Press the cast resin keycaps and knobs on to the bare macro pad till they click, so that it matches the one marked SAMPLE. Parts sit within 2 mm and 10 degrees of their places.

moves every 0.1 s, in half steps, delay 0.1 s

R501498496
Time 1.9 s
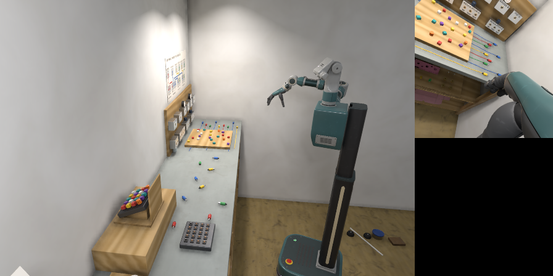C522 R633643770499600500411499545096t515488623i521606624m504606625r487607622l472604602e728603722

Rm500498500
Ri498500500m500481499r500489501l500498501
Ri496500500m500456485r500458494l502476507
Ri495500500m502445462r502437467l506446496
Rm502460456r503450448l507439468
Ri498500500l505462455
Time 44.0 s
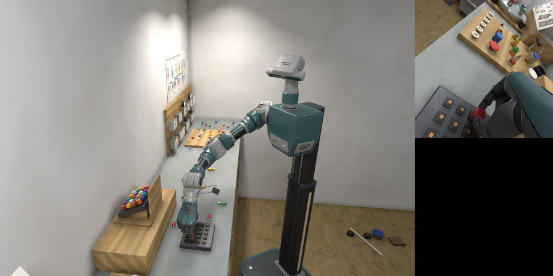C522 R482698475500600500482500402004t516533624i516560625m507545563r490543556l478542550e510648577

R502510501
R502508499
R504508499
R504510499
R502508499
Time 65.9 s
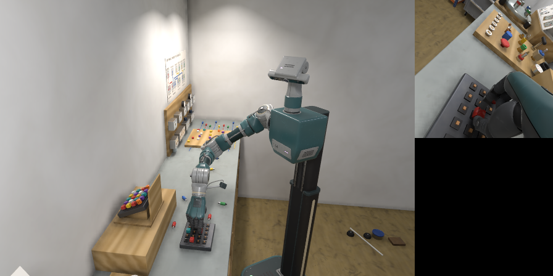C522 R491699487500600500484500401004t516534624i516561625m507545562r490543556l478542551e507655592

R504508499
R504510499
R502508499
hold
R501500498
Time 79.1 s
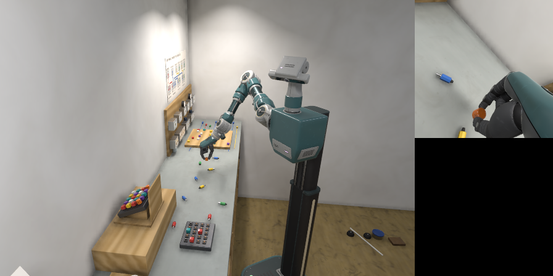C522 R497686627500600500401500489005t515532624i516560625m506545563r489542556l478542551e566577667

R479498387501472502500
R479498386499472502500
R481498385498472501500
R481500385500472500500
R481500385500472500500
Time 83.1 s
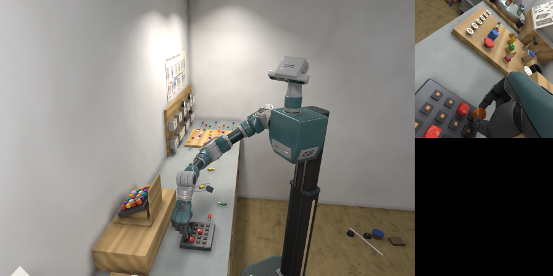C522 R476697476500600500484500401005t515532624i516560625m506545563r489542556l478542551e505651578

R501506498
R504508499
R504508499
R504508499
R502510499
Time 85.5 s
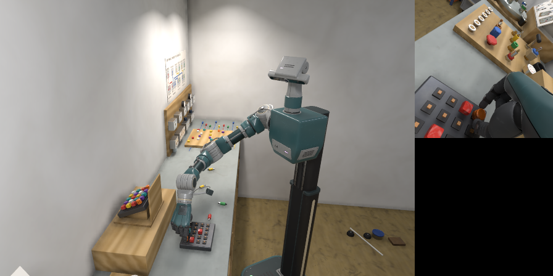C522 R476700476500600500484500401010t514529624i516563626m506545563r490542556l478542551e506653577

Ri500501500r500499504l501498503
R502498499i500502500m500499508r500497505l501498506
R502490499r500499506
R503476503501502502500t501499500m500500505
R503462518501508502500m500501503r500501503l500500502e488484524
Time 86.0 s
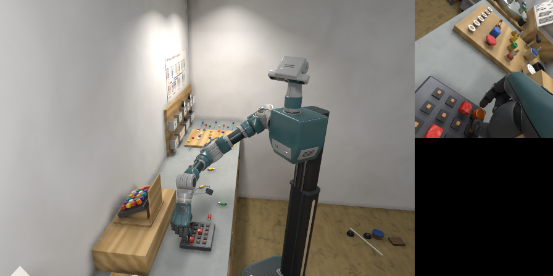C522 R476699476500600500483500401011t514529624i516566626m506543571r490540563l479539557e506652577

R503452541500516500500m500500502r500500502l500500502
R501454572500524500500m500500502
R504460596500528500500r500500501
R506474610500530500500
R507482614500532500500
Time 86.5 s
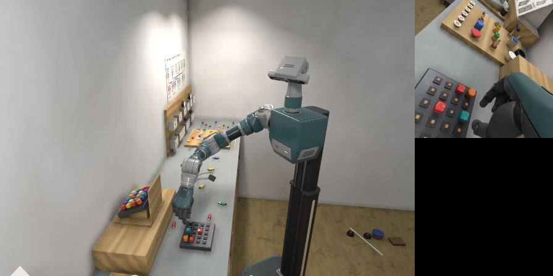C522 R476688493499600500466500406012t515528624i516566626m506543574r490540566l479539559e504650592

R509492614501532498500
R509496614501530498500
R509500614502530499500
R511500615500532500500e537476604
R515500614500532500500
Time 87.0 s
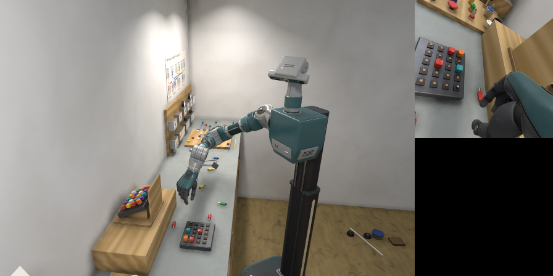C522 R478686523500600500441500420012t515528624i516566626m506543574r490540566l479539559e510649620

R515500614502530499500
R515502612502530499500
R515500612500530500500
R517500614500530500500
R519500613502530499500
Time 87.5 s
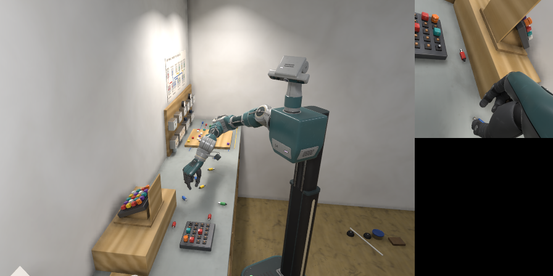C522 R481686554499600500421499439012t515528624i516566626m506543574r490540566l479539559e523639646

R521500613502532499500
R521500613499532498500
R521498613499530498500
R521498613502530499500
R522500610502530499500e549376520
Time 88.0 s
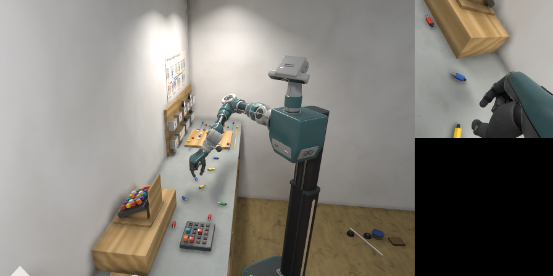C522 R486686584500600500407500463012t515528624i516566626m506543574r490540566l479539559e538612664

R522500610500532500500e550390509
R523498612500532500500e553404504
R523498614500530500500
R523500614500530500500
R525500611502532499500
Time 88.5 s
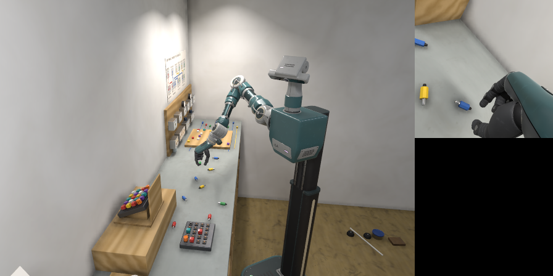C522 R492686614500600500400499490012t515528624i516566626m506543574r490540566l479539559e551584666

R525500611502532499500
R523500612500530500500
R523500612500530500500
R523500612502532499500
R523500612502532499500
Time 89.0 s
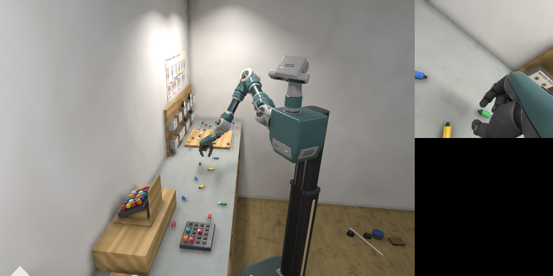C522 R498686644500600500402500519012t515528624i516566626m506543574r490540566l479539559e564574666

R523498612500530500500
R522498610500530500500
R522500610502532499500
R523500612502532499500
R523500612502530499500
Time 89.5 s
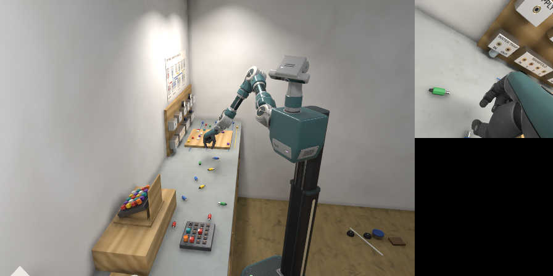C522 R504686673500600500411500546012t515528624i516566626m506543574r490540566l479539559e573571665

R523498612500530500500
R520500611500532500500
R520502611502532499500
R520508611501530498500
R518514611501530498500
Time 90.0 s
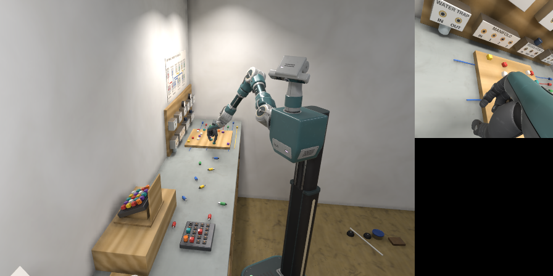C522 R509686703499600500427500569012t515528624i516566626m506543574r490540566l479539559e572571666

R517522605502530499500
R514528589502528501500
R512532567502522499500
R507530540502516499500
R502522516502510499500
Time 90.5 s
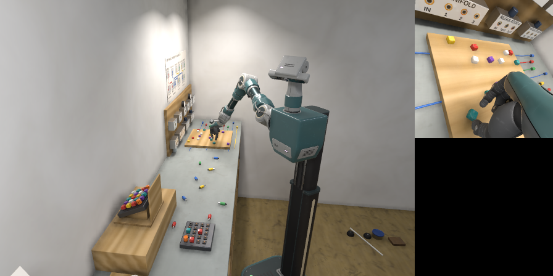C522 R513693727500600500445500583012t515528624i516566626m506543574r490540566l479539559e562580668

R501512502
hold
hold
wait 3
R501498496
hold
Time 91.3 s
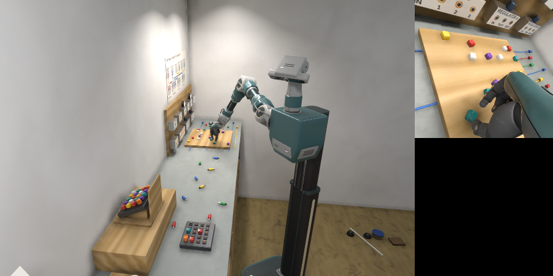C522 R513696728500600500447500585012t515528624i516566626m506543574r490540566l479539559e560583668

R499498496
hold
hold
R499514496t500497500i500503500
R497526497
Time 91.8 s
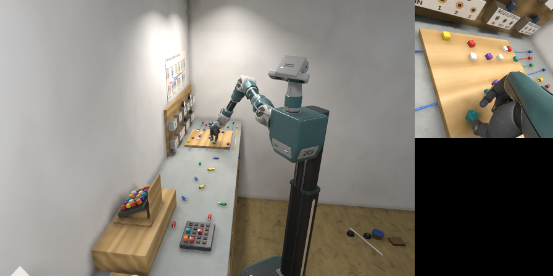C522 R513696728500600500447500585012t515528624i516566626m506543574r490540566l479539559e560583668

R497528497
R499520498i499501500
R501512498
R503506497
R501502498
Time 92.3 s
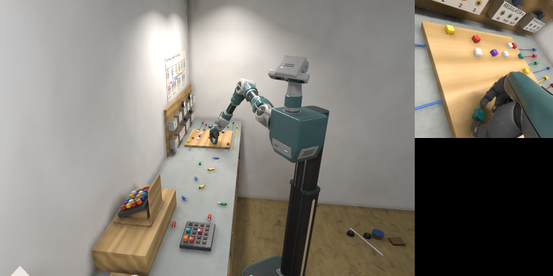C522 R512702728500600500447500585016t515525624i515569626m506543574r490540566l479539559e560588670

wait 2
Rt500502500i500496500
Rt500504500i500494500
Ri500494500
Rt500504500i501493499
Rt500503500i501493499
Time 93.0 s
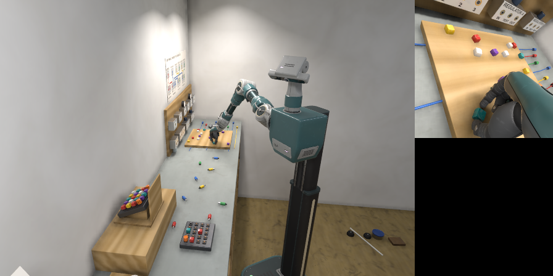C522 R512702728500600500447500585011t515528624i515565626m506543574r490540566l479539559e560588670

Rt500503501i501494500
Rt500499500i499500500
Rt500505498i500495498m500500499r500500499
Rt501512496i502489496m500500497r500500497l500500497
Rt502517495i503485494l501500497
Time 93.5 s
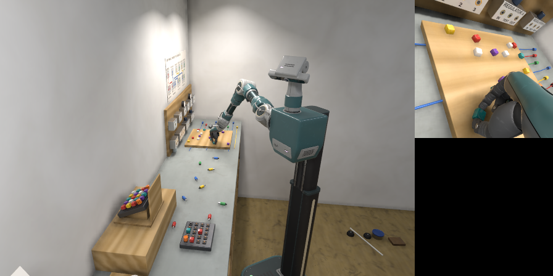C522 R513702728500600500447500585007t515530624i516560625m506543574r490540566l479539559e560588670

Rm500500497r500500497
R501492496t501516495i502485494m500500497r500500497l501501498
R501484498m500500497l500500498
R501472498m500500497r500500497l500500498
R501466498t502516495m500500497r500501497l500500498
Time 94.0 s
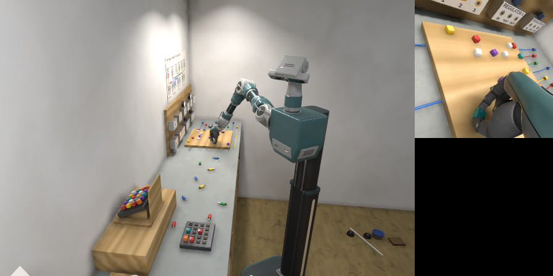C522 R513701728500600500447500585004t515531624i516559625m506543569r490540561l479540555e560587669

R501474498
Rm500500497r500501498l500501498
hold
hold
R496484487500494500500m500501498r500501499l500501499
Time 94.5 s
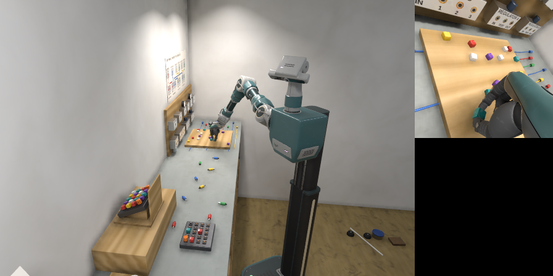C522 R513696728500600500447500585005t515531624i516559625m507544565r490541558l478541552e560583668

R490466472500488500500
R480458443500482500500
R473462416500476500500r499501499
R466470399500472500500e513468488
R464478394498470501500e507476490
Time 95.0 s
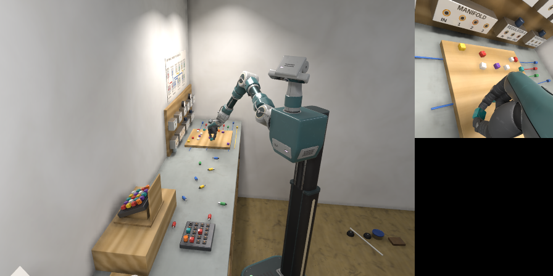C522 R509689717500600500437500578005t515531624i516559625m507545563r490542557l478542551e563575666

R466488391498470501500e507486494
R466492391498470501500e506492498
R469498390498470501500e500498500
R471498390500470500500e496502501
R473500389501470502500e492504500
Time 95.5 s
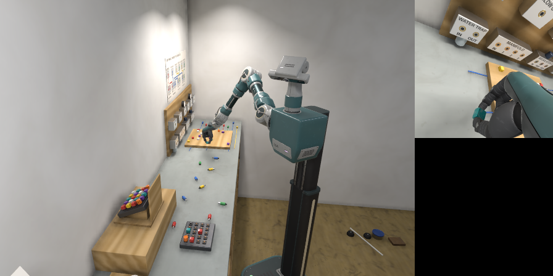C522 R499686690500600500419500558005t515531624i516559625m507545563r490542556l478542551e566570664

R475498387499470502500e487506499
R477500388498470501500e484508500
R479498387500470500500
R481500387500470500500
R483500386500472500500
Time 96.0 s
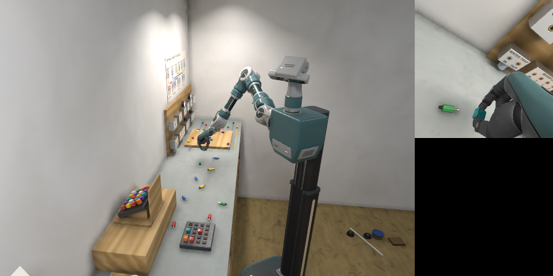C522 R493686661500600501406500534005t515531624i516559625m507545563r490542556l478542551e563571664

R484498388498472501500
R485498388498470501500
R487498387500470500500
R491500384500470500500
R491500386498470501500
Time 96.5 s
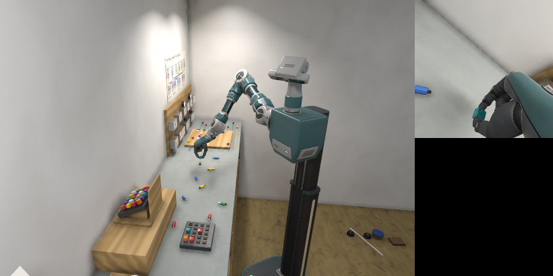C522 R488686632500600501400500508005t515531624i516559625m507545563r490542556l478542551e555576664

R493498386498470501500
R494498388500470500500
R496498387500470500500
R496498387498472501500
R497498385498472501500
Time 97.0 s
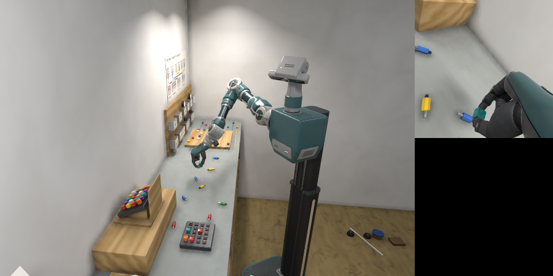C522 R486686602500600501402500481005t515531624i516559625m507545563r490542556l478542551e544590665

R499498384501470502500
R499498386501470502500
R501498385498470501500
R501500385498470501500
R503498385501470502500
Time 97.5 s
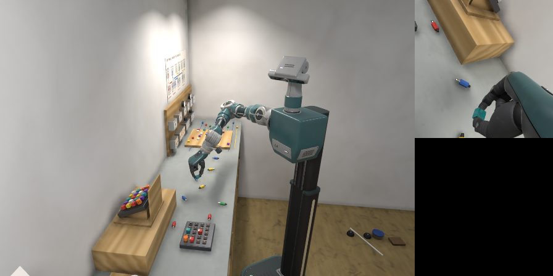C522 R485686572500600500410500456005t515531624i516559625m507545563r490542556l478542551e535624660

R505498384501470502500
R506498386501470502500
R506500388500470500500
R506498388498470501500
R508498386498472501500
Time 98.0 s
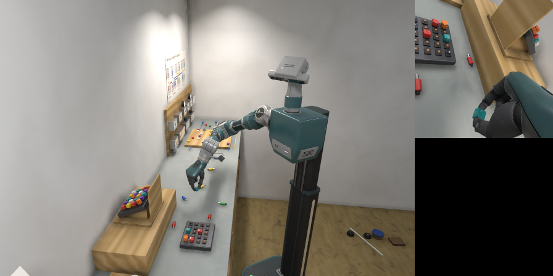C522 R485686543500600501425500433005t515531624i516559625m507545563r490542556l478542551e523649639

R510498385500472500500
R510498385501470502500
R508498388499470502500
R509500390498470501500
R511502389500470500500
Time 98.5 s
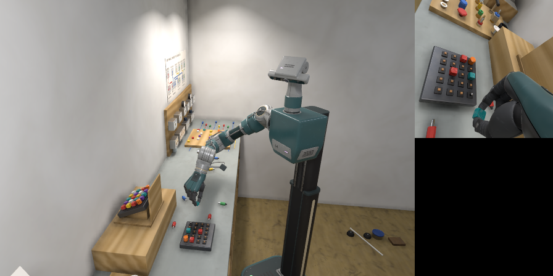C522 R487686513500600500446500416005t515531624i516559625m507545563r490542556l478542551e513657612

R510506387500470500500
R510514387498472501500
R510520393498472501500
R510528410499474502500
R508532431499480502500
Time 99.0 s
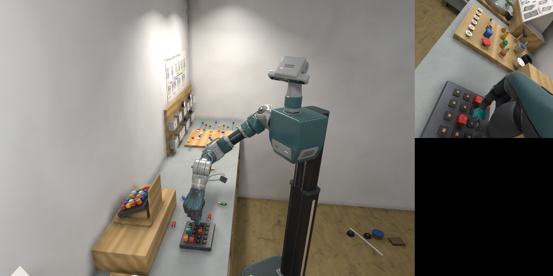C522 R488689484501600501470501405005t515531624i516559625m507545563r490542556l478542551e509658586

R505530459498488501500
R503522482498492501500
R501512496
R502504499
R502500499500500500500
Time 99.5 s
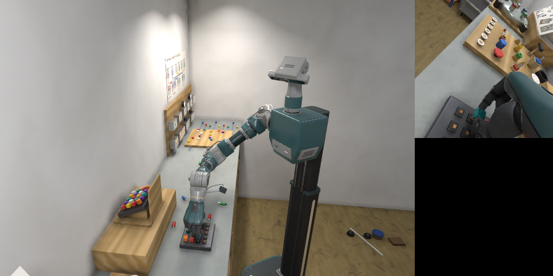C522 R489696474500600500481500402005t515531624i516559625m507545563r490542556l478542551e510658577

R504500499
R504502499t503517494i502486495r500501499
R502512499
R502522499502498499500
R502522501
R502514499t502515495
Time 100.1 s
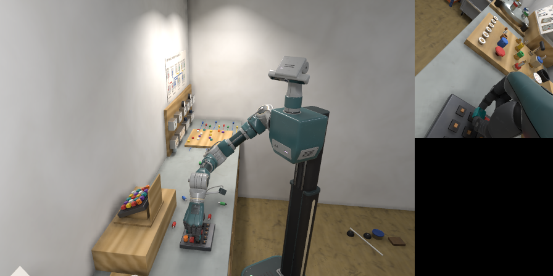C522 R489698474500600500482500402004t516532623i516559625m507545563r490543556l478542551e510659577

R502508499
R504506499
R504508499
R502510499
R502510499
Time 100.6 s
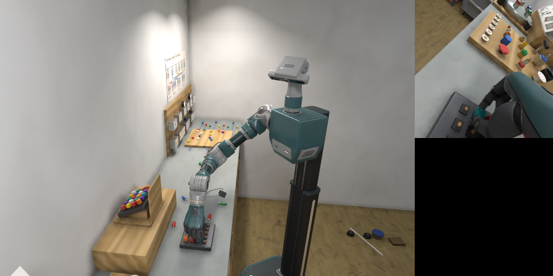C522 R489701474500600501482501402004t517532623i516559625m507545563r490543556l478542551e511659577

Rt501515495i503484494
R504500499
R504494499
R504494499
hold
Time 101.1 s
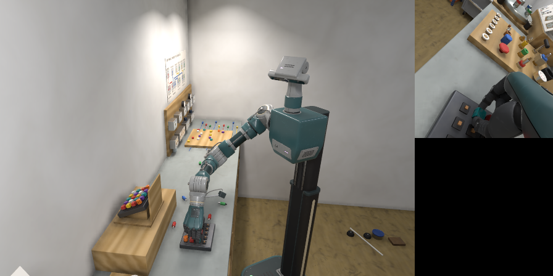C522 R489702474500600501482501402005t517532624i516559625m507545563r490543556l478542551e511660577

hold
Rt500508498i501492498
Rt500499500i500499500
Ri500501500
Rt500499500i500501500
Rt500499500i500502500
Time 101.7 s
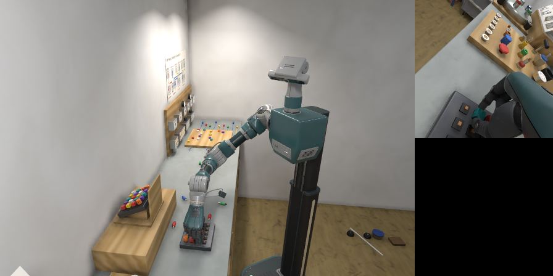C522 R489701474500600501482501402007t516530624i516560626m507545563r490543556l478542551e511660577

Rt501498500
hold
Rt500499500i500502500m500500501r500499501l500500501
Rt499500500i499503500m500500504r500498504
Rm500499504l501498505
R502492499t499500500m500499508r500499506l501499503
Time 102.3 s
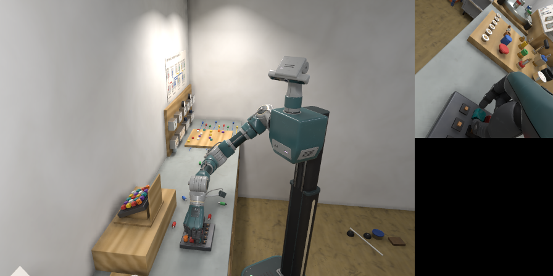C522 R489701474500600501482501402011t516528624i515564626m507544565r490541558l478541552e511660577

R502482499r500499505l500499502
R501468510500504500500m500501504r500499504l501498503
R499454527500508500500m500500502r500500502
R499448554500514500500m500500502r500500502
R494454585500518500500r500500502l500500501e488490578
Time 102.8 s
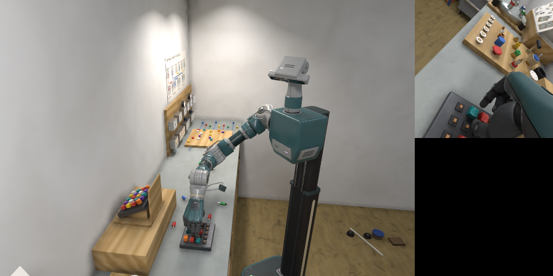C522 R488693478500600500479500402011t516528624i515565626m507544572r490540564l479538558e510658579

R494466605500522500500e494492597
R494476614500522500500l500501501
R497486615502522499500
R497494615502522499500l500501501
R499498616501522498500
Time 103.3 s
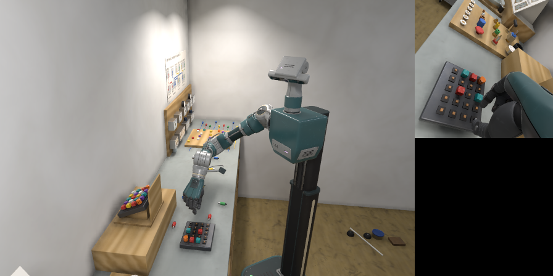C522 R487686506500600500460500408011t516528624i515565626m507543574r490540566l479539559e510657604

R500500618501520498500
R502500618502520499500
R503500615502522499500
R507500614500522500500
R507500616500522500500
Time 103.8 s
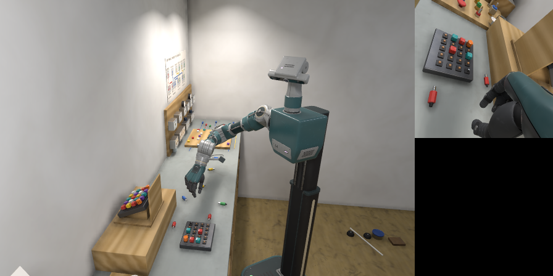C522 R486686537500600500443500418011t516528624i515565626m507543574r490540566l478539559e519651633

R509500616502522499500
R509502616502522499500
R511502615500520500500
R514500617500520500500
R518498616502522499500
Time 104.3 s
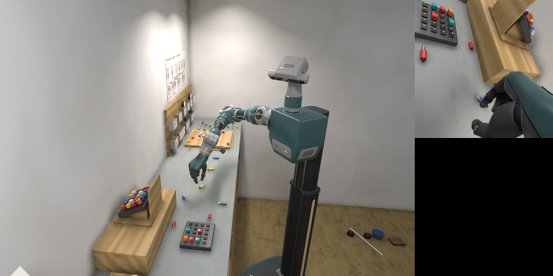C522 R488686568500600500428500430011t516528624i515565626m507543574r490540566l478539559e534627659

R519500613502522499500e542330524
R519500613500522500500
R519498615499522498500
R524498616499522498500
R526500615500522500500
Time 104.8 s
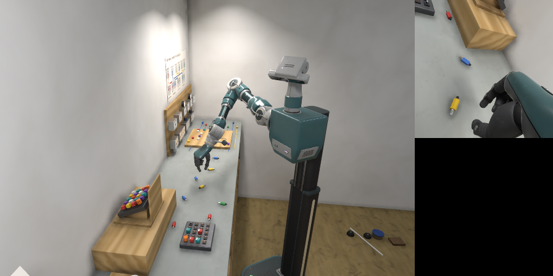C522 R493686598500600500416500446011t516528624i515565626m507543574r490540566l478539559e546587665

R528500615500522500500
R530500614502522499500
R529500612502522499500
R531502612502520499500
R531500612502520499500
